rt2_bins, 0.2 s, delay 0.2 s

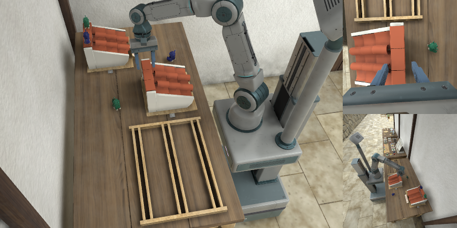R 472 -218 186, -1 29 -96, 100 6 1, 56. Base. Camera 545 830 1169, -11 -61 -79, -99 17 1

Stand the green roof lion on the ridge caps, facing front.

0 156 137 112 116 122 148 143 128 128 128
